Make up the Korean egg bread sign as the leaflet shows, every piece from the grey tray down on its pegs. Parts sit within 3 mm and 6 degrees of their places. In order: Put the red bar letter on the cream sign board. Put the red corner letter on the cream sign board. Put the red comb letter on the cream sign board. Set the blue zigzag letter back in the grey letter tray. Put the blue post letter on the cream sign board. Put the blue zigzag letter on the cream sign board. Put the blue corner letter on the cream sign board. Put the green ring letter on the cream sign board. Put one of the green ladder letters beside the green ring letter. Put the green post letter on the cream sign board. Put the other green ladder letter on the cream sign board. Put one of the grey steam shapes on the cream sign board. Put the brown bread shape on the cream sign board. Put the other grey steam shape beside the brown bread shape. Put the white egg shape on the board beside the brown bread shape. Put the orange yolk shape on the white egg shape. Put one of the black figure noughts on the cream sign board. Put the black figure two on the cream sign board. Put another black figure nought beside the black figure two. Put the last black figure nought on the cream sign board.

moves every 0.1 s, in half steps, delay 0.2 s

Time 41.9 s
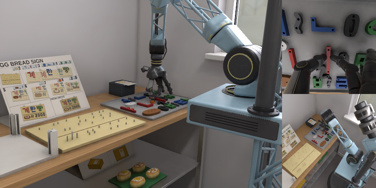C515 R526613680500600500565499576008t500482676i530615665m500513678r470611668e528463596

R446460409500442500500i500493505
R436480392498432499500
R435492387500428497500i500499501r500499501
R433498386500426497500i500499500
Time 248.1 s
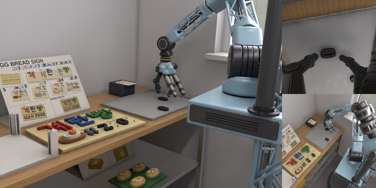C515 R538611687500600500562500422067t500453676i530624657m500544678r470623659e611471631

R497508501500498500500
R494518501498496499500
R494528501e494522515
R496528502e495520514
R500524500e498514510
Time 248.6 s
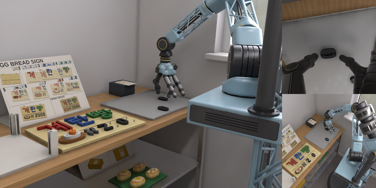C515 R538613688500600499563499423067t500453676i530624657m500544678r470623659e611474633

R500516500e498510506
R500508500e498504503
Re499502502
R500504500501500498500
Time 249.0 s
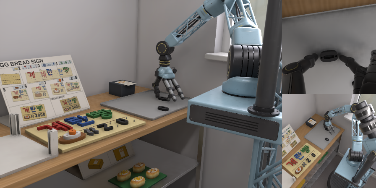C515 R537617688500600499563499423066t500454676i530624657m500544678r470623659e610476635

hold
hold
Rt500503500m500497500
Rt500505500m500495500
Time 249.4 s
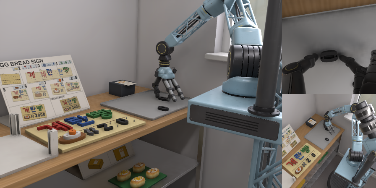C515 R537617688501600500563500423067t500454676i530624657m500544678r470623659e610476635

hold
Rt500505500m500495500
Rt500505500m500495500
Rt500505500
Rt500501500m500499500
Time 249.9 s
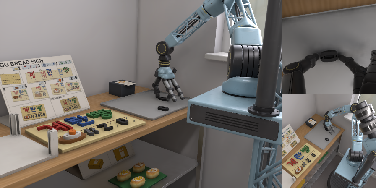C515 R537617688500600500563500423060t500457676i530624657m500540678r470623659e610476634

Rt500503499i500496503m500495499r500499500
Ri500493506r500497503
Rt500504500i500493506r500496504
R501492498t500504500i500493505m500496500r500497502
R501474498i500492506r500497502
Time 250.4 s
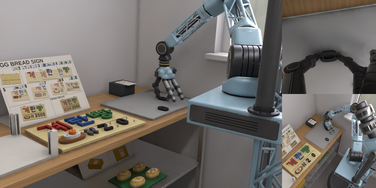C515 R537617688500600500563500423057t500458675i530620661m500538677r470619662e610476634

R496450488i500492505
R486434468
R467438438i500496503m500494499r500503497
R452456408
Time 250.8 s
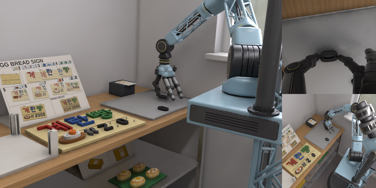C515 R537611686501600500563500423057t500459676i530611667m500539678r470612668e610470630

R442478387499502502500e469454464
R438490379e461460468
R439498377e455466471
R436500378498500499500e446468470
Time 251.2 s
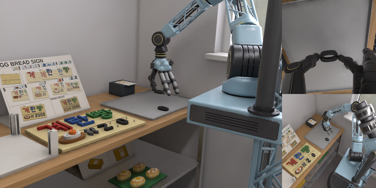C515 R527603668500600500563500422056t500459676i530608669m500538678r470610669e604460623

R437502376498502499500e443472470
R438500379
R438500379
R436500378499500502500
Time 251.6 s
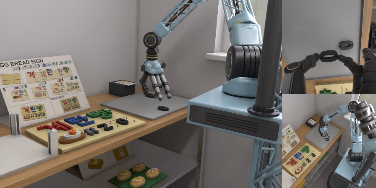C515 R515603643500600500562500421056t500459676i530608670m500538678r470609669e592453616

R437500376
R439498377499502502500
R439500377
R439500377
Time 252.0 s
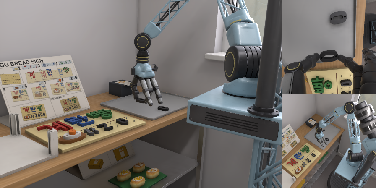C515 R502603619500600500561500421056t500459676i530608670m500538678r470609669e579448608

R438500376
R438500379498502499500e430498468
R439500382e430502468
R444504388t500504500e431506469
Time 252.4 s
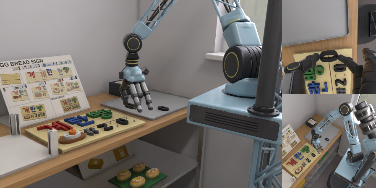C515 R490603594500600500561500420056t500459676i530608670m500538678r470609669e564446601

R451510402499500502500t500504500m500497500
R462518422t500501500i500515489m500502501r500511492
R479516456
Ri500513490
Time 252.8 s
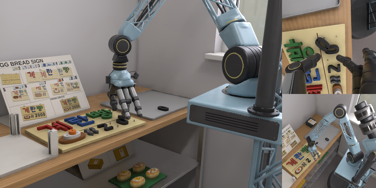C515 R479604573500600500559500420046t500463676i530608669m500532677r470610669e550448594

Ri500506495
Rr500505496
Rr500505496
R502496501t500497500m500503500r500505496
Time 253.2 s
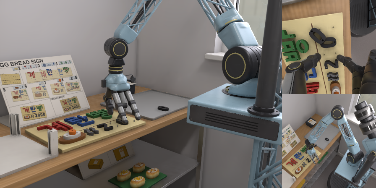C515 R478606569500600500560500420049t500463676i530624658m500535678r470619662e548448594

R503486507500504500500t500494500m500506500r500504497
R506478519500508500500t500491500m500509500
R514484546500520500500t500493500
R521494571500528500500m500504500
